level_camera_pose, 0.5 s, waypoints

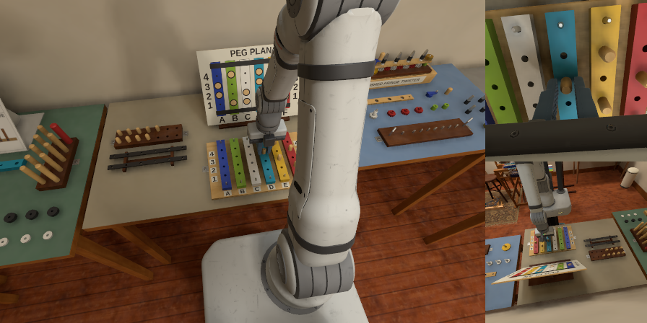R 72 640 473, 0 100 1, 99 0 16, 19. Base. Camera 675, 0 83 55, 100 0 0
R518660368500600501599500516019 B500500500

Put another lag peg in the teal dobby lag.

R513654370500600501599500516024
